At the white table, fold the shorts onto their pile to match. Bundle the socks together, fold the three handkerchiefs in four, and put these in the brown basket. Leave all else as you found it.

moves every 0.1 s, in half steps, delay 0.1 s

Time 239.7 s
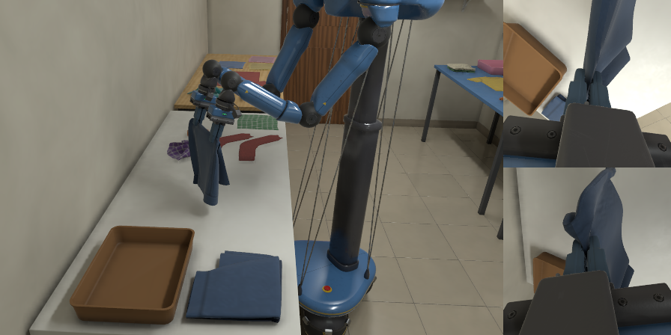C527 R448656659472595487586531540008e525637704 L469656615472595487586531540008e559633628

B503531490
B503535489
B503538487
B504542486
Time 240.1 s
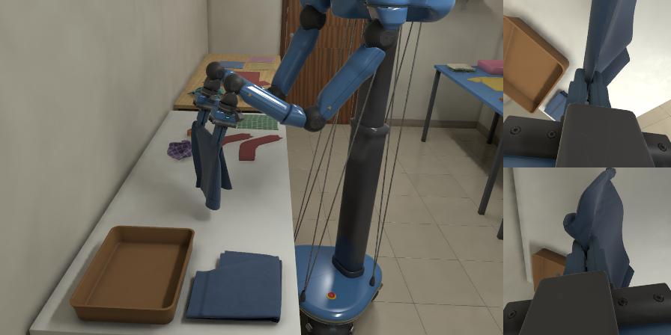C527 R453656650471595488587531537008e530637694 L472656606471595487587531537008e562633617

B504547485
B505551483
B505554482
B505556481
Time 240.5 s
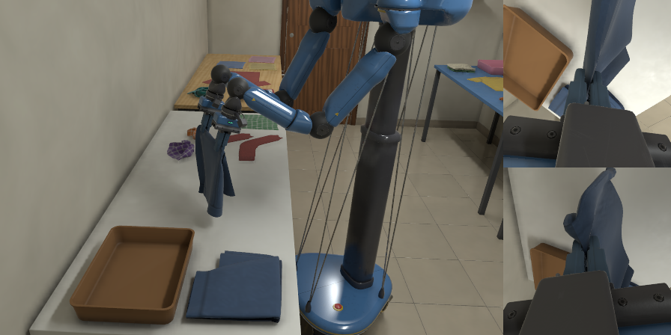C527 R458656639471595489589531533008e538637679 L475656594471595489589531533008e566633600

B506559480
B506562479
B506564479
B506566478
